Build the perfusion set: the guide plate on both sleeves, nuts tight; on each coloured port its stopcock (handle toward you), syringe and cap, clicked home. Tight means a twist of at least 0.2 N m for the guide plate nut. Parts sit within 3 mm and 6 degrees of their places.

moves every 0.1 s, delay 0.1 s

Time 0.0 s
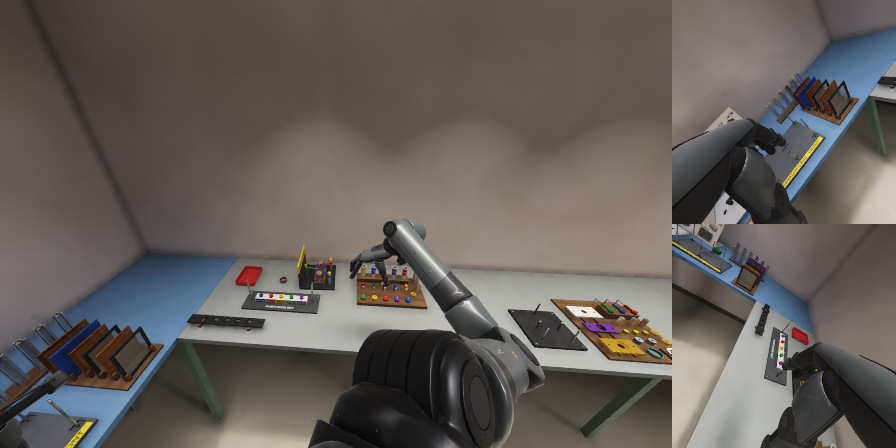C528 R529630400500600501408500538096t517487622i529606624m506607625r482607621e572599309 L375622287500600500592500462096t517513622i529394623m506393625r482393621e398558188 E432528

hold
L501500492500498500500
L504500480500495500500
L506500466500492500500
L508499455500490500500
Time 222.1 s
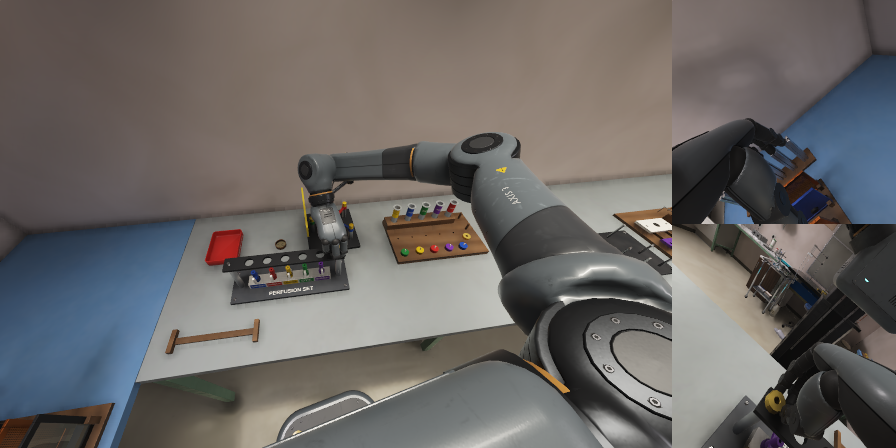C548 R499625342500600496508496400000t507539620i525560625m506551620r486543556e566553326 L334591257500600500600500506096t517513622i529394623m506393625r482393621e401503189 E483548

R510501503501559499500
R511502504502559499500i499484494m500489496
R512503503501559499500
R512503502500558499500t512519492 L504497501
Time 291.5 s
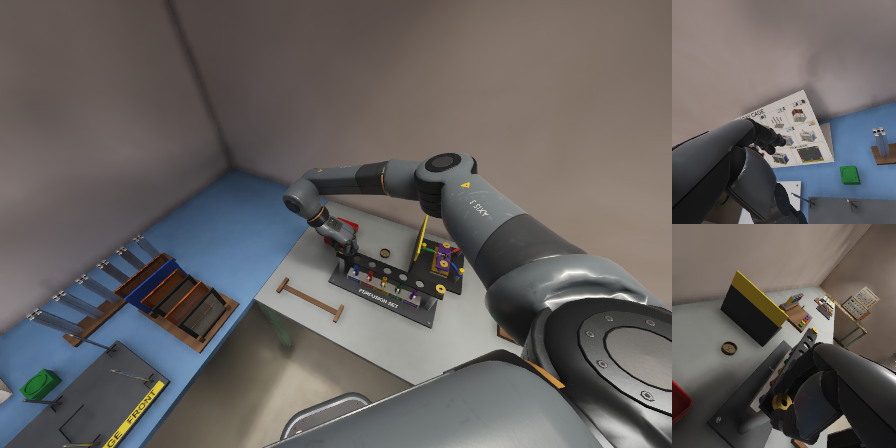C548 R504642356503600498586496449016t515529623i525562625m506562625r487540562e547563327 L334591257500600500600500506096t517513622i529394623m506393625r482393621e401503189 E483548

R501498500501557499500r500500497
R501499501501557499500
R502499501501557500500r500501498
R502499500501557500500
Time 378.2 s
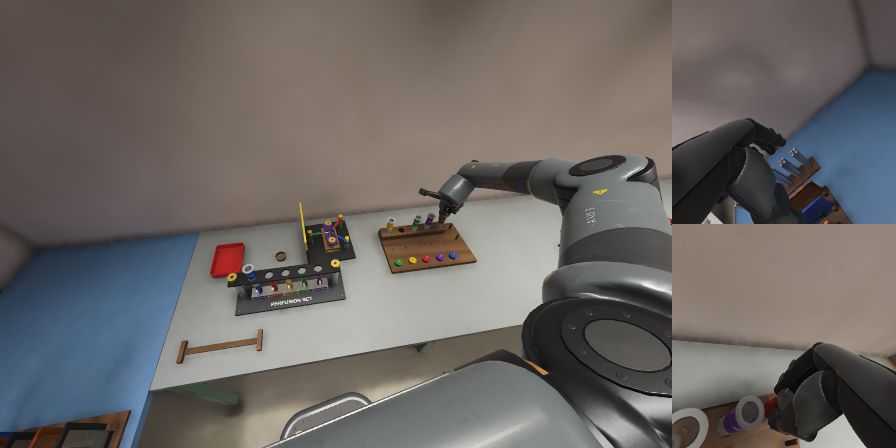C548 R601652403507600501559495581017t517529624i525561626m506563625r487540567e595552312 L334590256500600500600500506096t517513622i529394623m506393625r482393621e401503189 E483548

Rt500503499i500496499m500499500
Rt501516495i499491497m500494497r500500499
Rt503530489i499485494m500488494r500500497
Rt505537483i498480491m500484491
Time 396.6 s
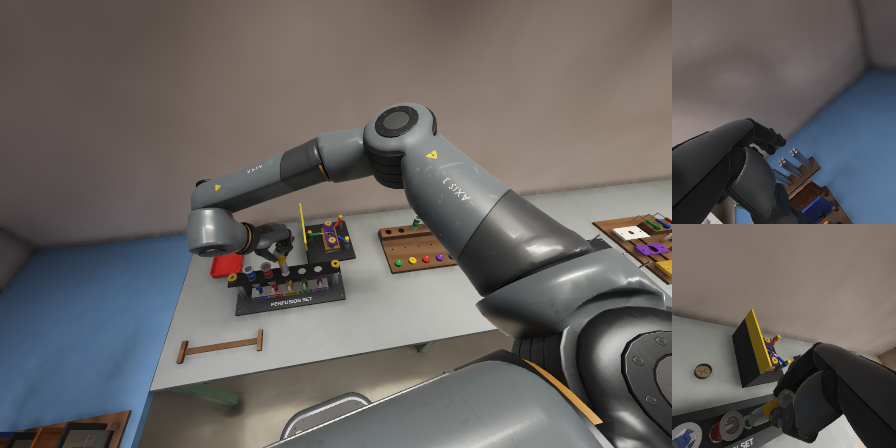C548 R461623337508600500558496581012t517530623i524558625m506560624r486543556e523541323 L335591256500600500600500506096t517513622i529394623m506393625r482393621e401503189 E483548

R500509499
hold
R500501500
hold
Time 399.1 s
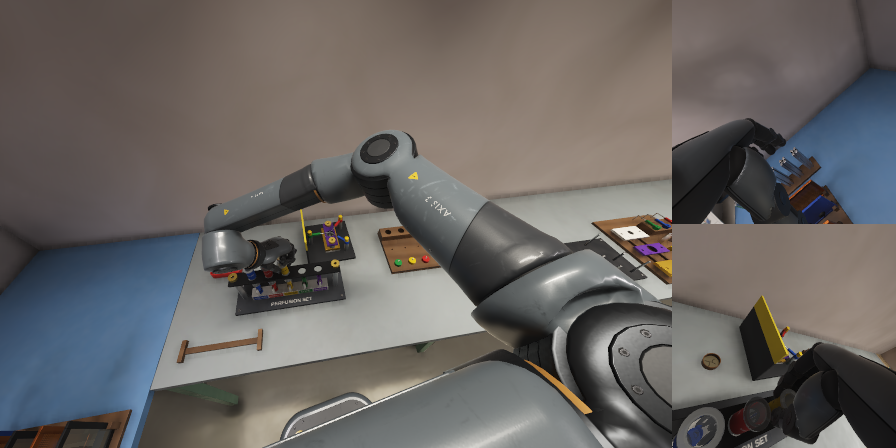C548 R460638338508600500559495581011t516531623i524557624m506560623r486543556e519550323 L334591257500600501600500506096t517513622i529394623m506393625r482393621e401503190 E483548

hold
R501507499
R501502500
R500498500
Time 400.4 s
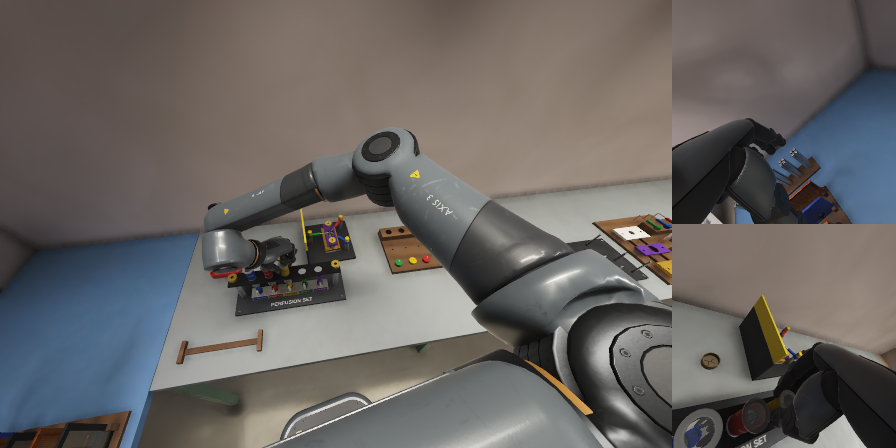C548 R461636337508600500558496581014t516529623i525558625m506561625r486543556e520548322 L335591256500600500600500506096t517513622i529394623m506393625r482393621e401503189 E483548

Rt500499499i500501499m500502499
Rt500499499i500502499m500502499
Rt500496500i501507500m500505500r500499502
Rt501490500i501515500m500511499r500498505
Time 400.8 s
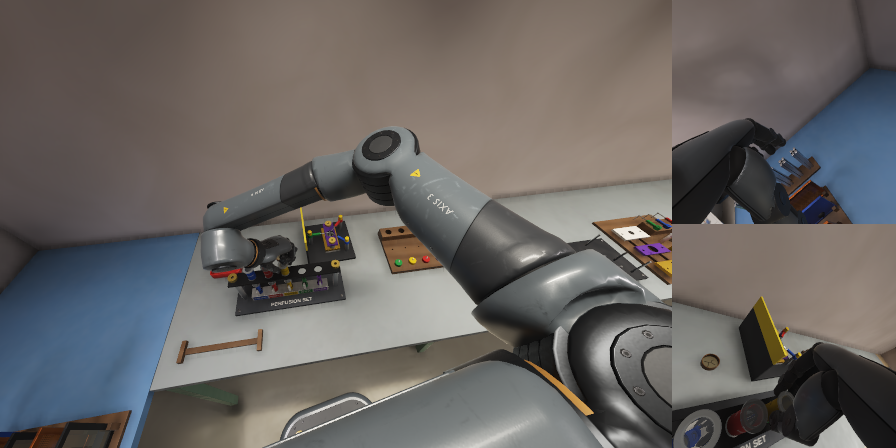C548 R461636337508600500558496581019t516527623i525561624m506565624r486543556e520548322 L335591256500600500600500506096t517513622i529394623m506393625r482393621e401503189 E483548

R501499500t501489501i501515501m500514500r500497506
R504491501t501493500i501509500m500508500r500498507
R509483504500499500500t500498500r500499505
R522482512500498500500r500500504
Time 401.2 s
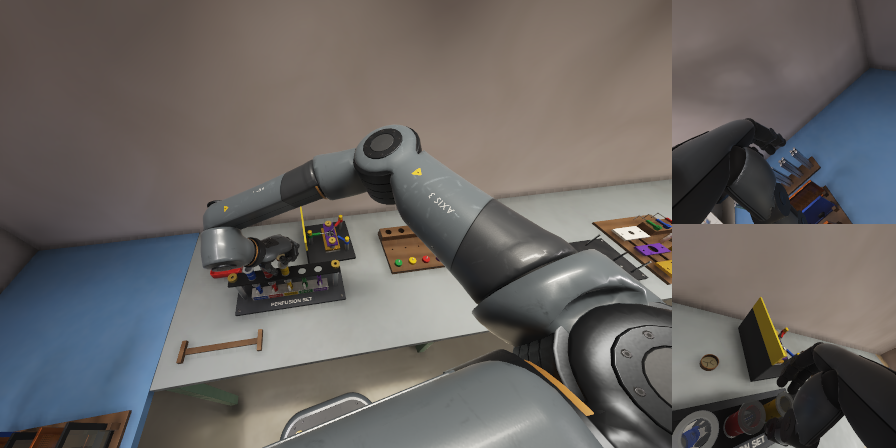C548 R462633338508600500558496581043t517517623i526576624m506577624r487540564e523545323 L335591256500600500600500506096t517513622i529394623m506393625r482393621e401503189 E483548

R536486519500498500500
R547491525499498500500
R553494528499497500500
R555496529500496500500
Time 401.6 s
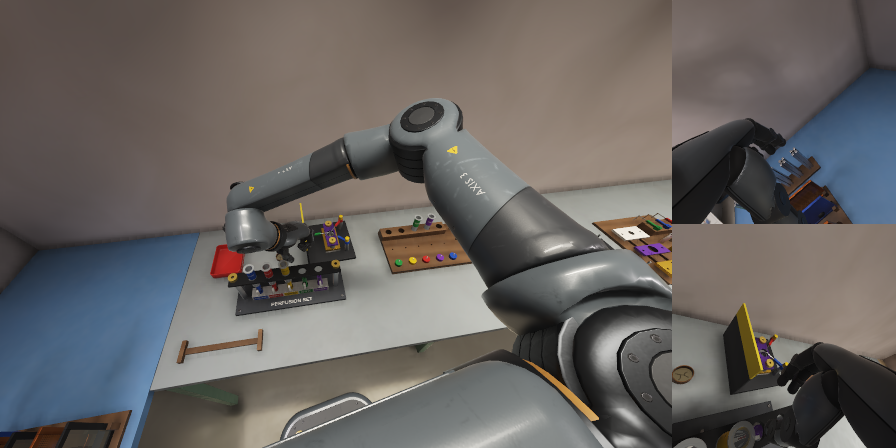C548 R478627347507600500555496583043t517517623i526576624m506577624r487540567e541538327 L335591256500600500600500506096t517513622i529394623m506393625r482393621e401503189 E483548

R555499528500496500500
R555502528500497500500
R554505528500497500500
R554507529500497500500
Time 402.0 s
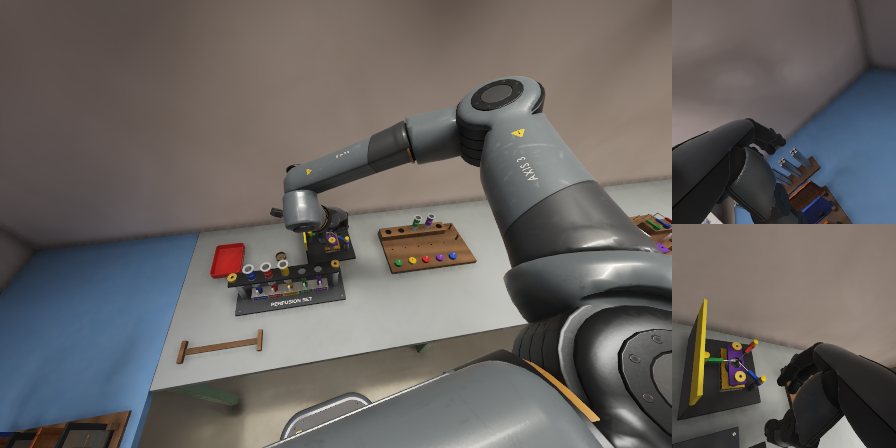C548 R501627359507600501550496586043t517517623i526576624m506577624r487540567e562533326 L335591256500600500600500506096t517513622i529394623m506393625r482393621e401503189 E483548

R554509529500497500500
R555510529500497500500
R555509528500496500500
R554507529500496500500
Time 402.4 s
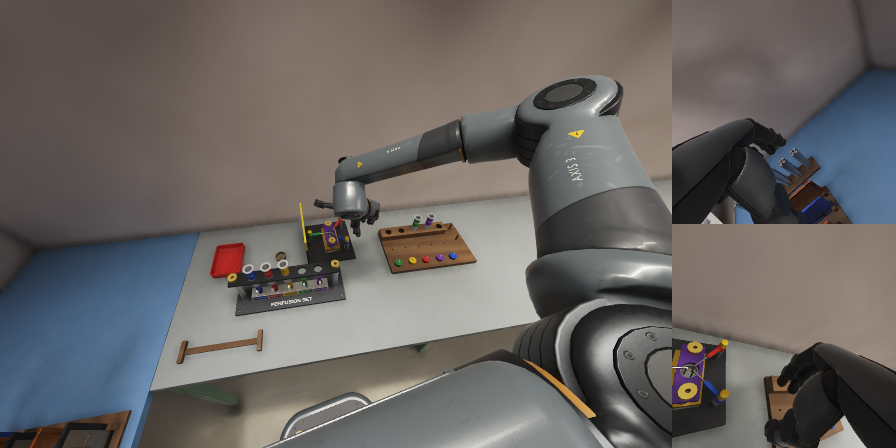C548 R525631372507600501546496589043t517517623i526576624m506577624r487540567e579533320 L335591256500600500600500506096t517513622i529394623m506393625r482393621e401503189 E483548

R554505529501497500500
R554504529501497501500
R554504528500497501500
R553506528500497500500
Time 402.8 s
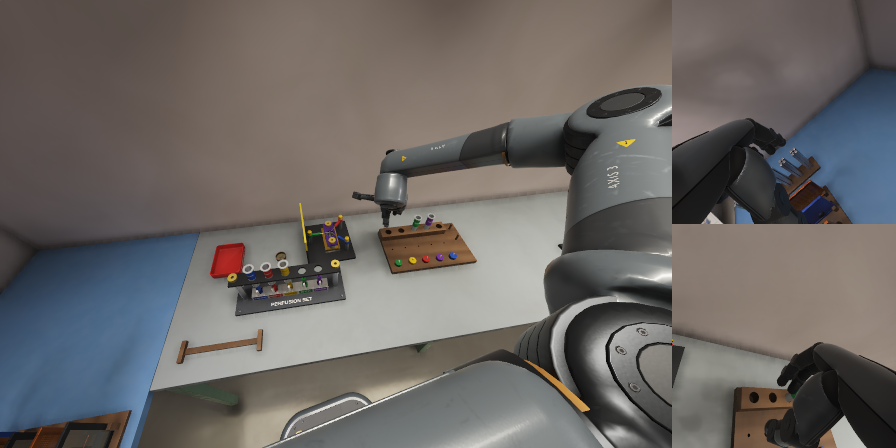C548 R548633385507600502541496591043t517517623i526576624m506577624r487540567e590534314 L335591256500600500600500506096t517513622i529394623m506393625r482393621e401503189 E483548

R551509527501496500500e511505493
R544512523e506505496
R535513519501498501500
R524514513
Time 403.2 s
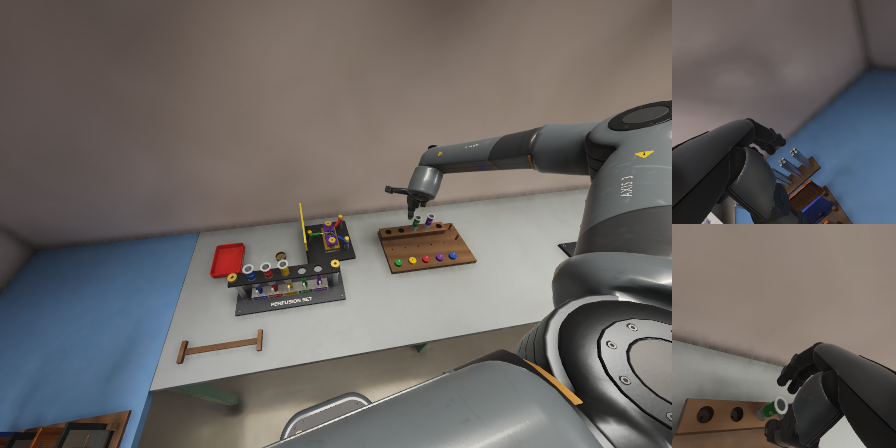C548 R569638396507600502537495593043t517517623i526576624m506577624r487540567e593537312 L334591256500600500600500506096t517513622i529394623m506393625r482393621e401503189 E483548

R514514507500499500500
R505509503
hold
hold
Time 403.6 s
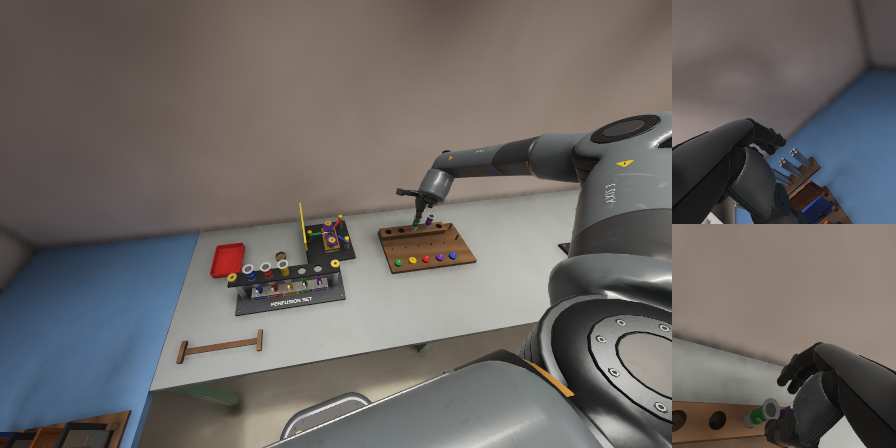C548 R574642399506600502535496593043t517517623i526576624m506577624r487540567e593539313 L334590256500600500600500506096t517513622i529394623m506393625r482393621e401503189 E483548

hold
hold
hold
R502504499
R503508499
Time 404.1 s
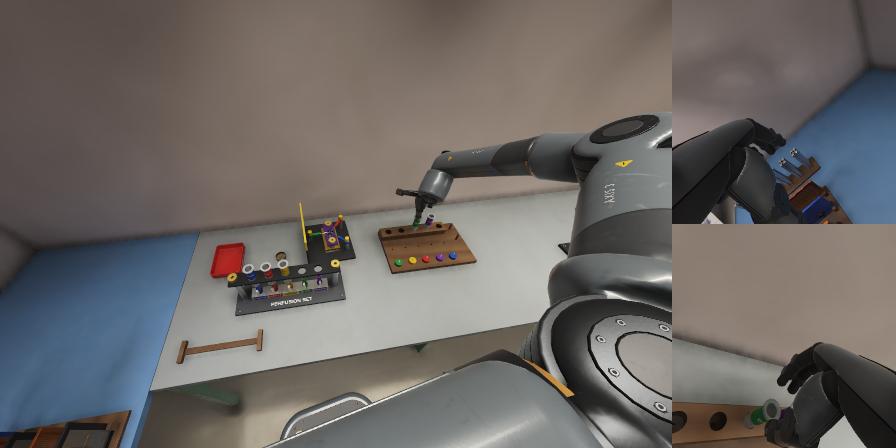C548 R574642399506600503535495593043t517517623i526576624m506577624r487540567e593540313 L334591256500600500600500506096t517513622i529394623m506393625r482393621e401503189 E483548

R502508499
hold
R500501500
R500502500
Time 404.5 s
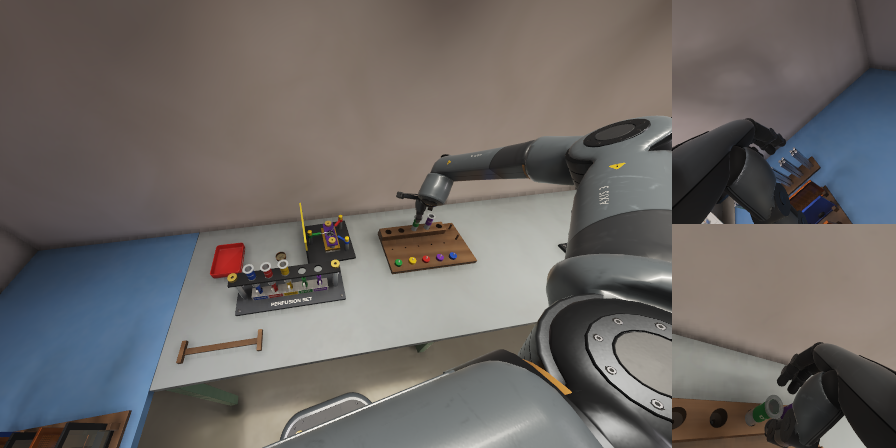C548 R575645399506600502535495593043t517517623i526576624m506577624r487540567e593541313 L335591256500600500600500506096t517513622i529394623m506393625r482393621e401503189 E483548

R500508500
R499513500
R499515499
R500514500
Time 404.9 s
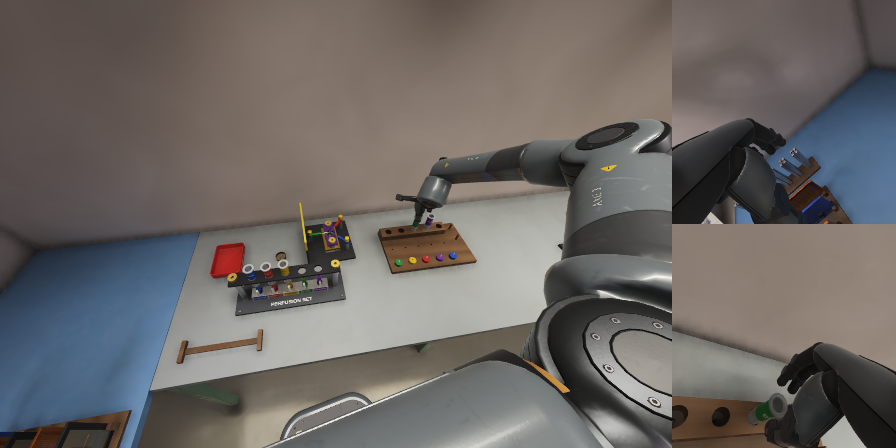C548 R575649399506600502536496593043t517517623i526576624m506577624r487540567e591543315 L335591256500600500600500506096t517513622i529394623m506393625r482393621e401503189 E483548

R500509500
hold
hold
hold
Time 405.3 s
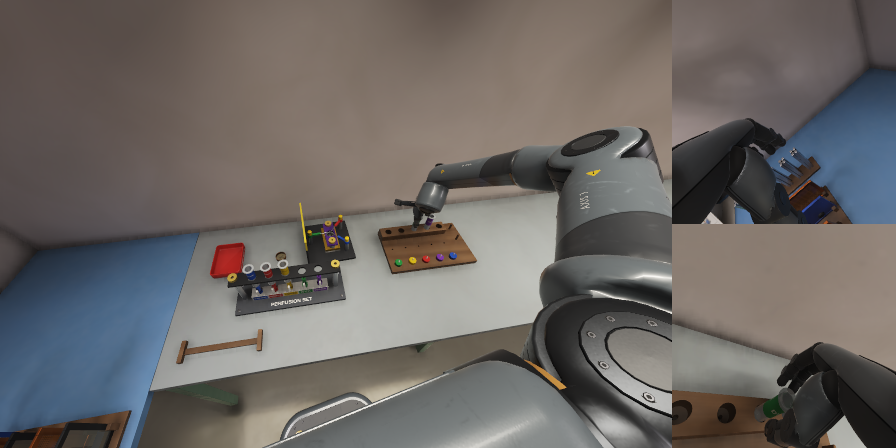C548 R575652399506600502535496593043t517517623i526576624m506577624r487540567e590545315 L334591256500600500600500506096t517513622i529394623m506393625r482393621e401503189 E483548

hold
Rt500502500i500498500m500497500
Rt500505500i500496500m500495500
hold
Ri500496500m500495500
Rt500503500i500496500m500495500
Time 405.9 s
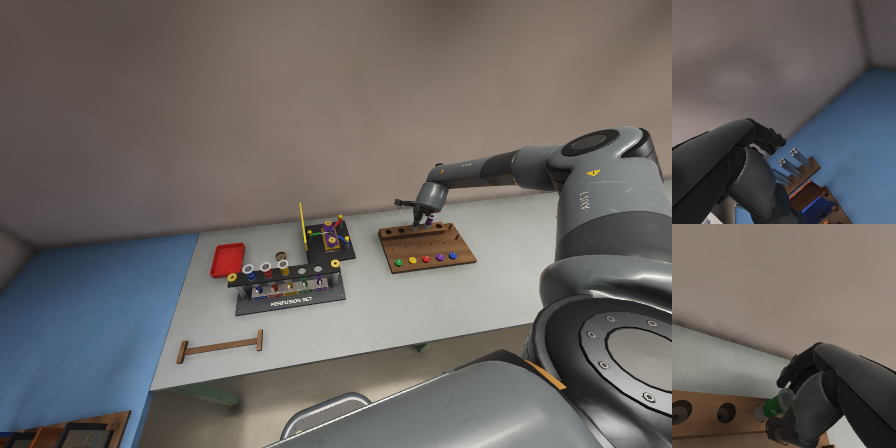C548 R575652399506600502535496593035t517521623i526573624m506572624r487540567e590545315 L334591256500600500600500506096t517513622i529394623m506393625r482393621e401503189 E483548

Ri500496500m500495500
Rt500503500i500496500m500495500
Rt500503500i500497500m500495500
Rt500503500i500496500m500495500
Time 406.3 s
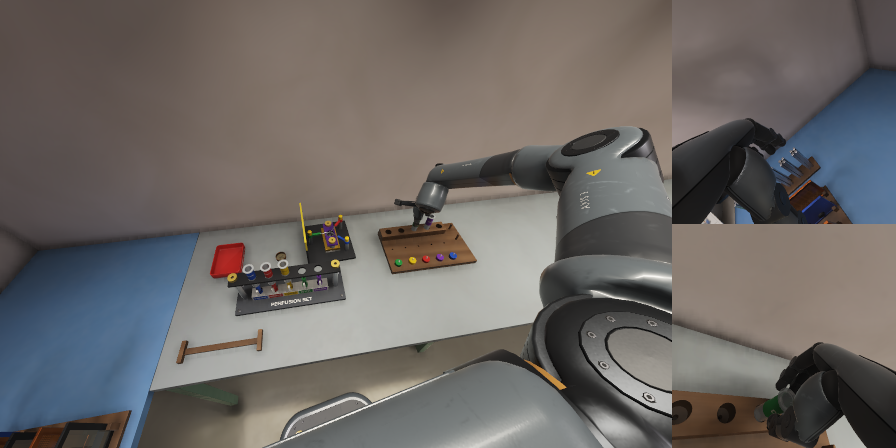C548 R575652399506600502535496593026t517524623i525568624m506566624r487540567e590545315 L335591256500600500600500506096t517513622i529394623m506393625r482393621e401503189 E483548

Rt500503500m500495500
Rt500503500i500496500m500495500
Rt500504500i500496500m500495500
Rt500499500i500496500m500500499
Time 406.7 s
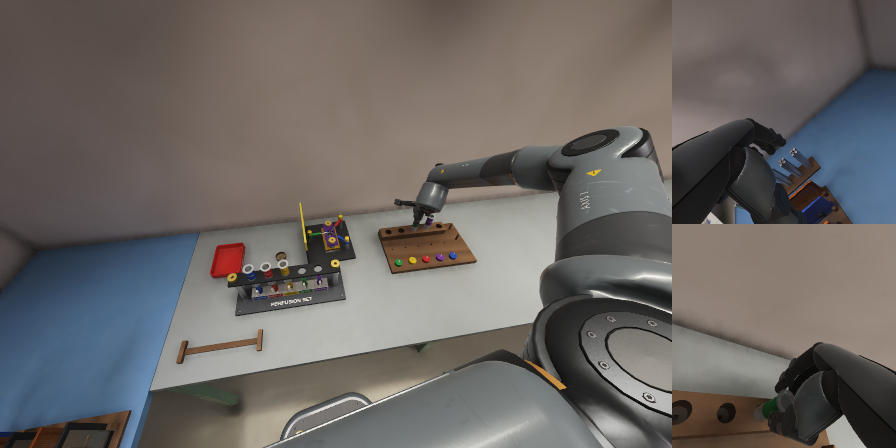C548 R575652399506600502535496593018t517527623i525563624m506560625r487540567e590545315 L335591256500600500600500506096t517513622i529394623m506393625r482393621e401503189 E483548

Ri500496500m500501499
Ri500496500
Rt500501500i500501500
Rt501512498i500497499m500495499r500500499
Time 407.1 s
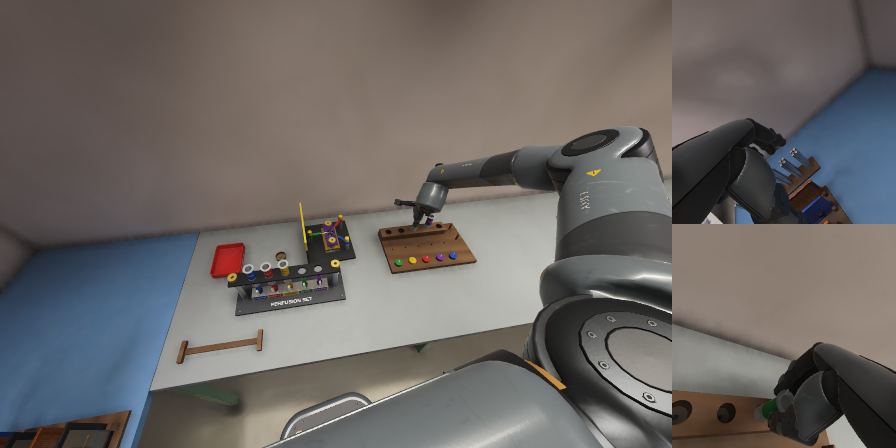C548 R575652399506600502535495593018t517525623i525559625m506561624r487540567e590545315 L335591256500600500600500506096t517513622i529394623m506393625r482393621e401503189 E483548

Rt502519495i500494497m500492497r500500497
R500498500t502518495i499491497m500492497
R500488500t501519494i499489496m500490495r500500497
R500475500t502521493i499488496m500488495r500500497
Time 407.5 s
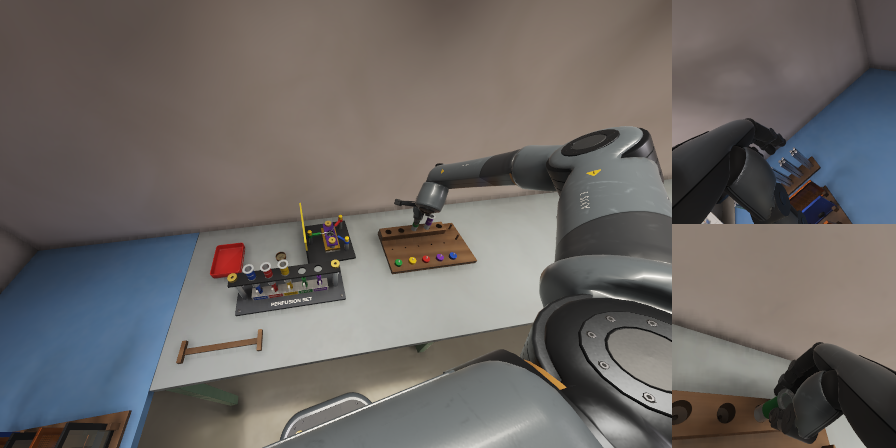C548 R575651398506600502535496593013t517530623i525560624m506560624r487540564e591544315 L334591256500600500600500506096t517513622i529394623m506393625r482393621e401503189 E483548

R497461498t502522492m500488494r500500497
R493451496t502524491i499487495m500487494r500500497
R483447491t503526491i499486495m500486494r500500497
R473447485t503529489i499484494m500484493e509474485
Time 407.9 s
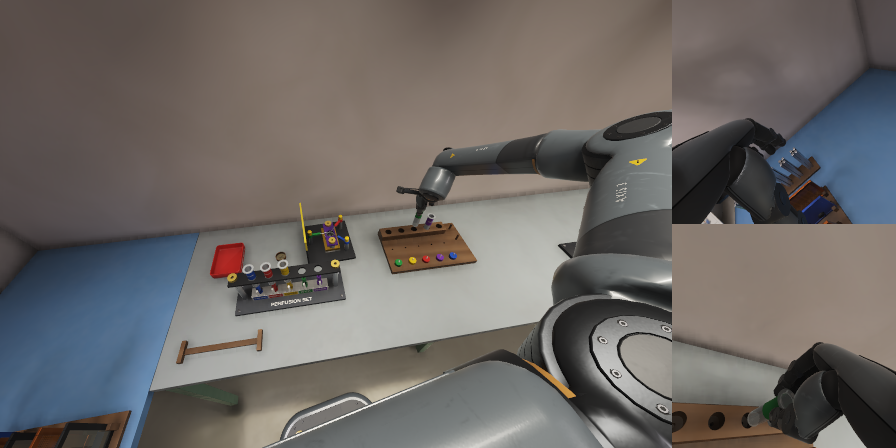C548 R573634397506600503536495593012t517530623i525559624m506559624r487540560e597534309 L334591256500600500600500506096t517513622i529394623m506393625r482393621e401503189 E483548

R462454479t504532486i499483493m500483491r500501498
R454463474
R448475471r500501499
R445485469r500501499
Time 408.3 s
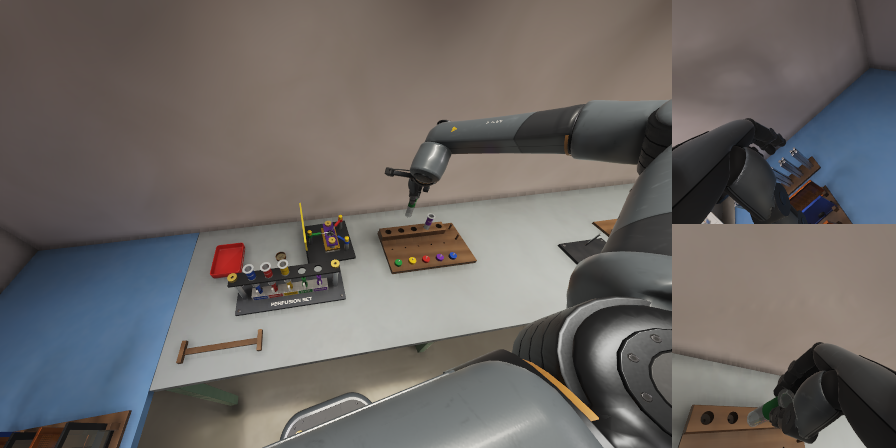C548 R556615388506600503535495593012t517531623i525559624m506559624r487541558e598526305 L335591256500600500600500506096t517513622i529394623m506393625r482393621e401503189 E483548

R443493468
R443498467e473493519
R442499467
R443500467
